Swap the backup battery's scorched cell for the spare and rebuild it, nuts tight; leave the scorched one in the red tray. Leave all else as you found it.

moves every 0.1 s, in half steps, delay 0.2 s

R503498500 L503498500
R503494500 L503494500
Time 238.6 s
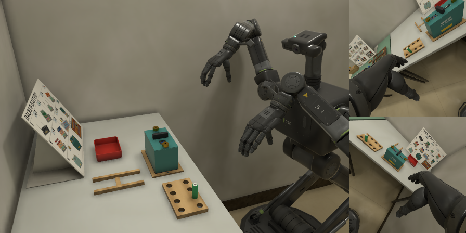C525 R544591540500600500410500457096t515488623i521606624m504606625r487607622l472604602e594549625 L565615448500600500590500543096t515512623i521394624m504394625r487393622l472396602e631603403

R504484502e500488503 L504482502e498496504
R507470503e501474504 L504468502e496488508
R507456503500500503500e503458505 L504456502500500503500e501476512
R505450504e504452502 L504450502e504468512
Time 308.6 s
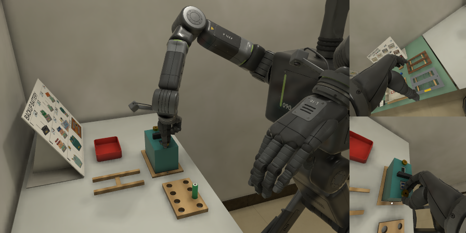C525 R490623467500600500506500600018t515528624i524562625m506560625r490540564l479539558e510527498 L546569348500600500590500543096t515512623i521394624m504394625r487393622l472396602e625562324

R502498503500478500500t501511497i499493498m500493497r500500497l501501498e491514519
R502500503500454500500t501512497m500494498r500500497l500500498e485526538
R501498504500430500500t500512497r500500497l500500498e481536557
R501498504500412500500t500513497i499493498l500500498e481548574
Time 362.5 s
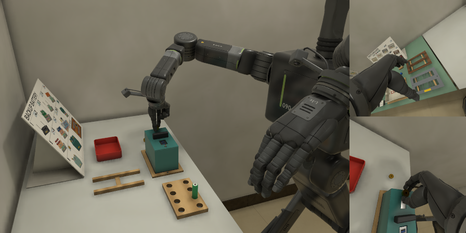C525 R479623498500600500506500600018t515530624i524563625m506562625r490540565l479539559e509553539 L546569348500600500590500543096t515512623i521394624m504394625r487393622l472396602e624563324

R501496502501478502500i499493498r500500497l501500497
R502496503501458502500t501514496
R502498503498434501500r500500497l500500498
R501498502498416501500l500500498e525490543
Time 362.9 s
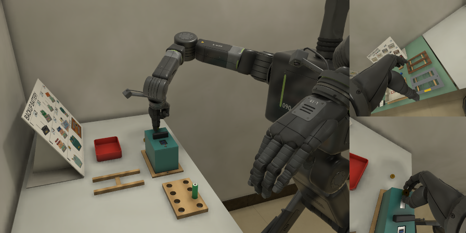C525 R479623498500600500491500600017t516530624i524562625m506562625r490540561l479539555e510553541 L546569348500600500590500543096t515512623i521394624m504394625r487393622l472396602e624563324

R501496502500398500500r500501497l500500498
R501496502500388500500
R503498500500386500500l500501498
R503498500498386501500r499501498
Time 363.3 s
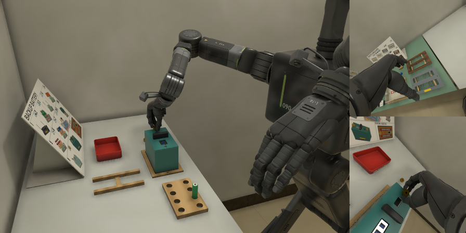C525 R479623498501600500430501571017t516530624i524562625m506561625r491541558l479539553e517553553 L546569348500600500590500543096t515512623i521394624m504394625r487393622l472396602e624564324

R504498502498384501500
R504496502498388501500
R504496502498396501500r500502499l500501500
R501498502498404501500
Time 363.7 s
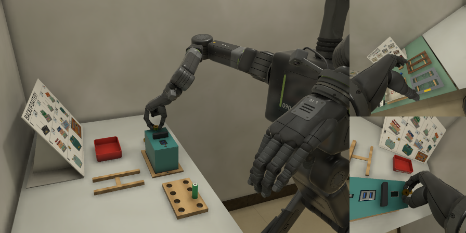C525 R479623498501600500400501500016t516531624i524563625m506562625r490541556l479540551e533561571 L546569348500600500590500543096t515512623i521394624m504394625r487393622l472396602e624564324

R501498502500412500500
R503498500499416498500
R501498502499420498500
R501498502497420500500t498512496
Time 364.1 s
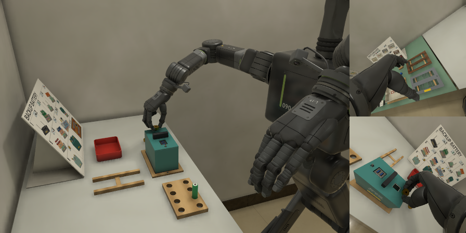C525 R479623498500600501420501439016t516532624i524564625m506562625r490543556l478541551e542566577 L546569348500600500590500543096t515512623i521394624m504394625r487393622l472396602e624563324

R501498502497420500500
R501496502499418498500
R501496502499412498500
R501498502499406498500
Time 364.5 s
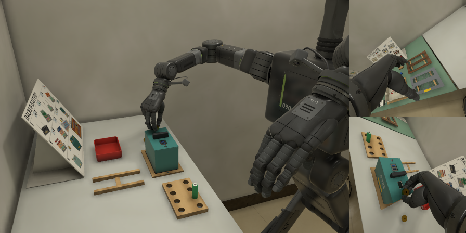C525 R479623498499600501466500406016t516532624i524564625m506563625r490543556l478541551e540565576 L546569348500600500590500543096t515512623i521394624m504394625r487393622l472396602e624563324

R501498502500398497500
R501496502500392497500
R500496500500386497500e421478421
R500496500500386497500t502511497i498491498m500491497
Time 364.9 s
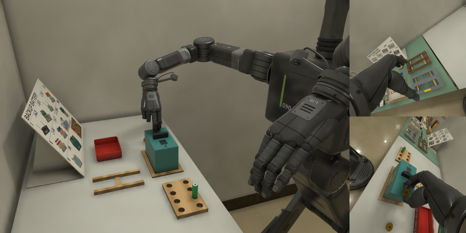C525 R479623498499600500536501407016t514532623i524564625m506564625r490543556l478541551e527561566 L546569348500600500590500543096t515512623i521394624m504394625r487393622l472396602e624563324

R502496499500394497500
R502498499500406497500e451492429
R503498500502424499500
R501496502500446500500t503513496i499493497
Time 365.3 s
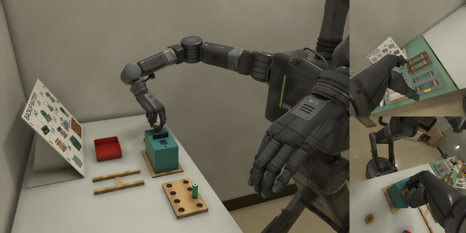C525 R479622498500600499590500456017t514531624i524563626m507562625r490543556l478541551e514559551 L546569348500600500590500543096t515512623i521394624m504394625r487393622l472396602e624564324

R501494502500470500500
R501494502500488500500
hold
hold
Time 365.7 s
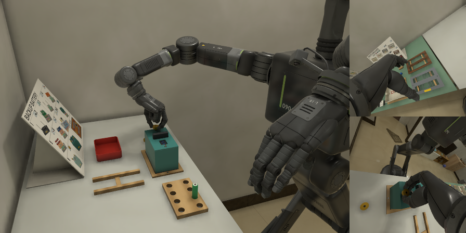C525 R479622498500600499598500481017t515531624i524563625m507562625r490543556l478541551e511558546 L546569348500600500590500543096t515512623i521394624m504394625r487393622l472396602e624564324

R502476503
R502456506500506500500
R503448522500530500500e524482534
R507456541500558500500e540492560
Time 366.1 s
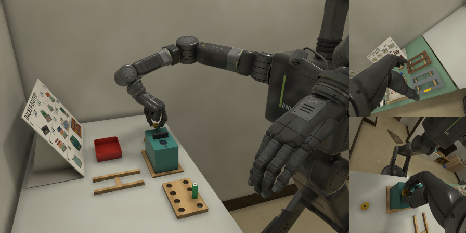C525 R479618499500600499598500480017t516531624i524563625m507562625r490543556l478541551e512557547 L546569348500600500590500543096t515512623i521394624m504394625r487393622l472396602e624564324

R507472556500576500500e558502579
R508490560500582500500
R506500561500584500500
R505502560500582500500
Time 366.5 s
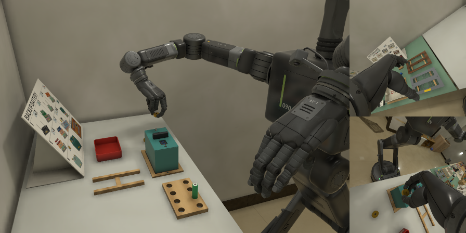C525 R480612509500600500577500437017t516531624i524563625m507562625r490543556l478541551e522557561 L546569348500600500590500543096t515512623i521394624m504394625r487393622l472396602e624563324

R505512560500584500500
R506528557500582500500
R505560545500568500500
R505588531500546500500
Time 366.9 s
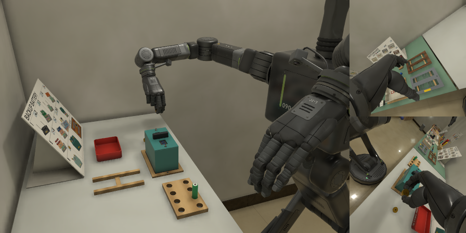C525 R480615521500600500528500404017t516531624i524563625m507562625r490543556l478541551e539564575 L546569348500600500590500543096t515512623i521394624m504394625r487393622l472396602e624563324

R504608517500524500500
R501608504
R499596498
R499578498
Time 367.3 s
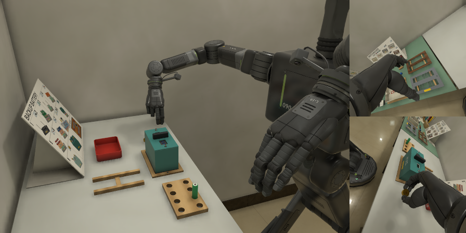C525 R481636526500600500507500400017t516531624i524563625m507561625r490543556l478541551e543567578 L546569349500600500590500543096t515512623i521394624m504394625r487393622l472396602e624563324

R502556499
R503540498
R502520499
hold
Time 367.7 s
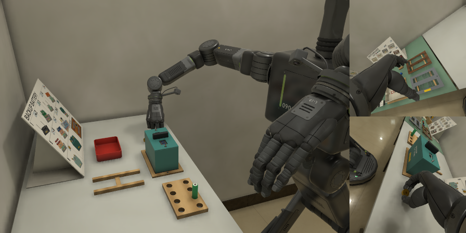C525 R481649525500600500507500400017t516531624i524563625m507561625r490543556l478541551e539567575 L546569348500600500590500543096t515512623i521394624m504394625r487393622l472396602e624563324

hold
hold
R502498499500502500500
Rt500510497i499495499m499495498
R502498499500500500500t500504499i500498499m500498499
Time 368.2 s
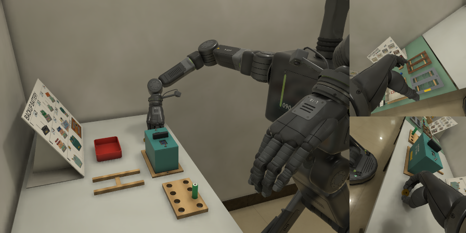C525 R481650525500600500507500400017t516531624i524563625m507561625r490543556l478541551e539567575 L546569348500600500590500543096t515512623i521394624m504394625r487393622l472396602e624563324

Rt500499500i500501500m500501500
R499498498t500499500i500501500
Rt500498500i500502500m500502500
Rt500498500i500502500m500503500
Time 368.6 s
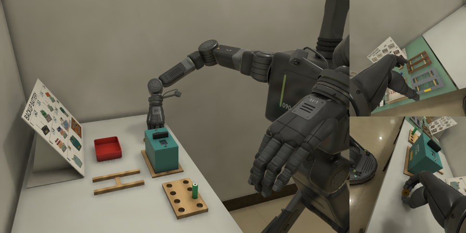C525 R481650525500600500507500400020t516529624i524564625m506563625r490543556l478541551e539567575 L546569348500600500590500543096t515512623i521394624m504394625r487393622l472396602e624563324

Rt500494500i500506500m500508500r500499501l500499501
R502498499t500491500i500510500m500511500r500499502l501498503
Rr500498506l501498505
Rt499495500r500499504
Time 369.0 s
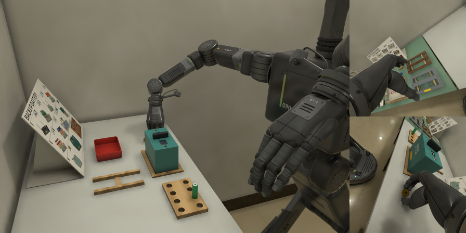C525 R481650525500600500507500400032t516523624i524570625m506570625r490542557l478540552e539567575 L546569348500600500590500543096t515512623i521394624m504394625r487393622l472396602e624563324

Rr500499507
Rl500500502
R502496499r500499503
R502480499r500500501l500500502
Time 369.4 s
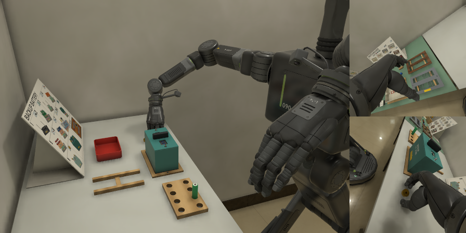C525 R481650525500600500507500400042t515518624i524575625m506575625r490540564l479539557e539567575 L546569348500600500590500543096t515512623i521394624m504394625r487393622l472396602e624563324

R500458500r500500501
R500432500l501500502
R502414499
R500398497l500500501
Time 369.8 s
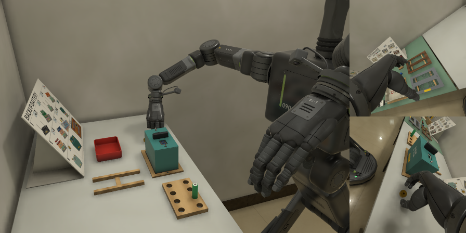C525 R481643526500600500507500400042t515518624i524575625m506575625r490540566l479539559e542567577 L546569348500600500590500543096t515512623i521394624m504394625r487393622l472396602e624563324

R501396494500502500500
R502402482500516500500
R504418461500532500500
R505450441502550499500
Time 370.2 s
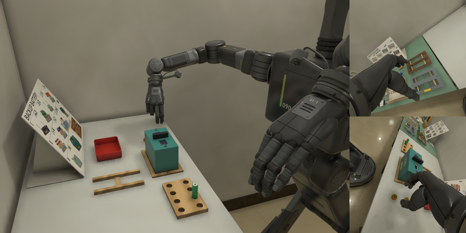C525 R481622524499600500503500400042t515518624i524575625m506575625r490540566l478539560e546567579 L546569348500600500590500543096t515512623i521394624m504394625r487393622l472396602e624563324

R506478428500560497500
R507496422499568498500e509506503
R507500419500568500500e499504498
R507500422500566500500
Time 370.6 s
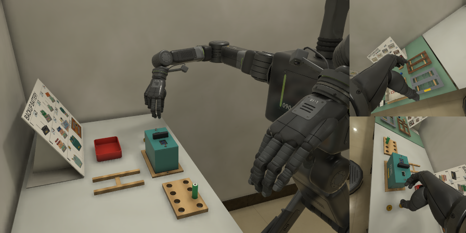C525 R482616511500600501464501407042t515518624i524575625m506575625r490540566l478539560e549567581 L546569348500600500590500543096t515512623i521394624m504394625r487393622l472396602e624564324

R507498422498564501500
R506500425498564501500
R506498425498564501500e439480465
R503498434498558501500e434474458 Le503496498
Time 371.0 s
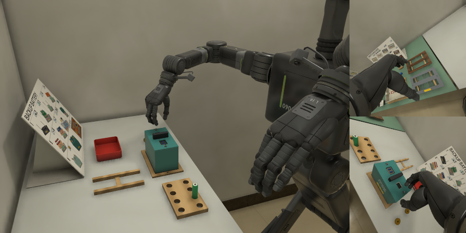C525 R484616495500600501427501432042t515518624i524575625m506575625r490540566l478539560e543566578 L546569348500600500590500543096t515512623i521394624m504394625r487393622l472396602e624564324

R503498444498548501500e439478455
R501500460500536500500e448484461
R502498472500526500500e462490470
R502496486500514500500e480490482
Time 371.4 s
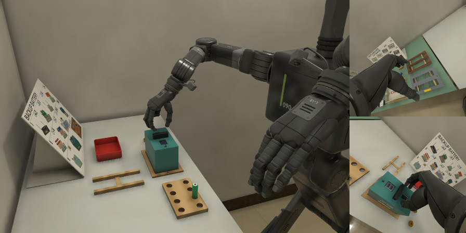C525 R484616484500600500408500461042t515518624i524575625m506575625r490540566l478539560e531562569 L546569348500600500590500543096t515512623i521394624m504394625r487393622l472396602e624564324

hold
hold
hold
hold
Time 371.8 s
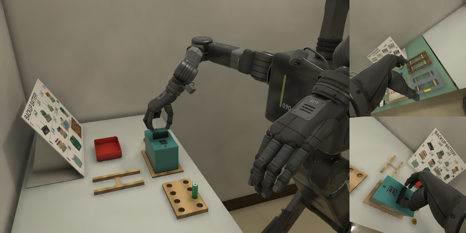C525 R485616482500600500406500467042t515518624i524575625m506575625r490540566l478539560e528561567 L546569348500600500590500543096t515512623i521394624m504394625r487393622l472396602e624564324

Ri499501501
Rt500494501i499508502m500504501r500499503
Rt500483502i499519502m499514502r499500522l502496510
Rt500475500i498522500m498524501r497523548l500507535
Rt500477497i498518497m498525499r497555550l495538547
Ri498512497m498517498r498566529l491566530
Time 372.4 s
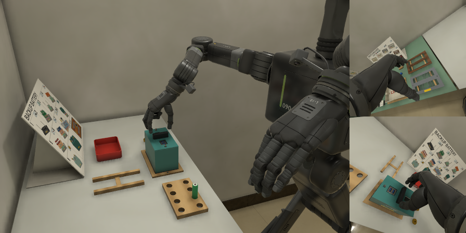C525 R484616482500600500406500467075t515502626i523594627m506589627r489541592l480535574e528561567 L546569348500600500590500543096t515512623i521394624m504394625r487393622l472396602e624564324

Rr500542507l493551509
Rr501518498l499526495
Rm500501500r500505499l500510495
hold
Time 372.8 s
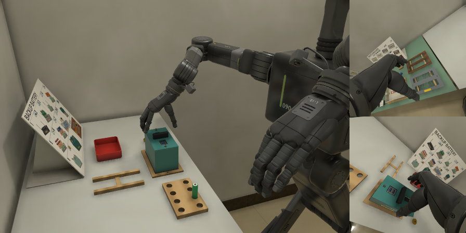C525 R484616482500600500406500467096t515488623i521605624m504606625r488604622l472597606e528561567 L546569348500600500590500543096t515512623i521394624m504394625r487393622l472396602e624564324

hold
hold
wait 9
R502516499
R502532499
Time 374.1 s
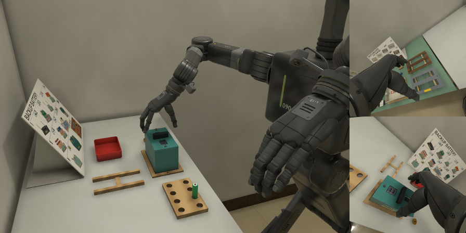C525 R484616482500600500406500467096t515488623i521605624m504606625r487607622l471604602e528561567 L546569348500600500590500543096t515512623i521394624m504394625r487393622l472396602e624564324

R503546500
R503548500
R502540499
R502528499
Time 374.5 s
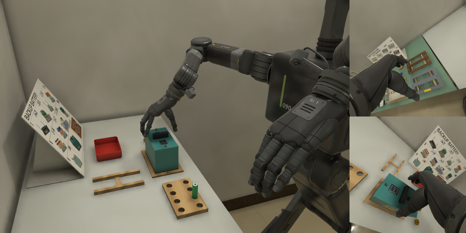C525 R485623482500600500406500467096t515488623i521605624m504606625r487607622l471604602e527563566 L546569348500600500590500543096t515512623i521394624m504394625r487393622l472396602e624564324

R502514499
hold
hold
R501498502
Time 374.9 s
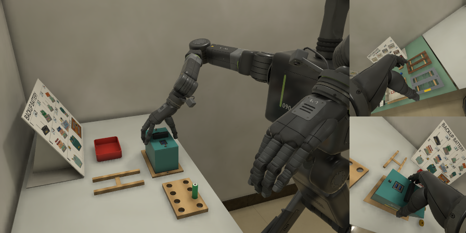C525 R485629482500600500406500467096t515488623i521605624m504606625r487607622l471604602e526564566 L546569348500600500590500543096t515512623i521394624m504394625r487393622l472396602e624564324

hold
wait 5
Rt500511502i500495501m500495500r500495500l501497502
Ri500489501m500489500r500490500l501492504
Ri500490500m500488500r500489500l501491504
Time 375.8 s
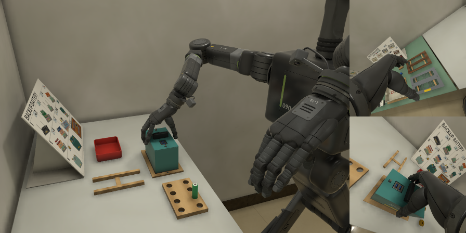C525 R485628482500600500406500467096t515488623i521605624m504606625r487607622l472604602e527564566 L546569348500600500590500543096t515512623i521394624m504394625r487393622l472396602e624564324

Ri500502499m500501500r500497500l500497501
Rt501517502i500501501m500502500
Rt501528501i500493503m500498500r500499500
R500490500t501529500i500486503m500494500r500495501l500501500
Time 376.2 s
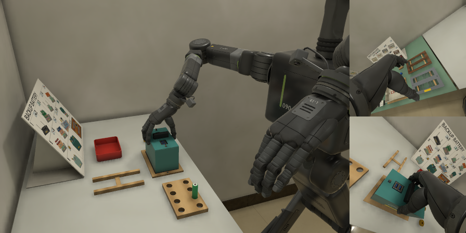C525 R485629482500600500406500467088t515496624i521600625m504599625r487598622l472596606e527564566 L546569348500600500590500543096t515512623i521394624m504394625r487393622l472396602e624564324

R499472498t501529499i499482503m500491500
R499450498t501528499r501494501l500499501
R499430498i499484503
R500424500t501529499
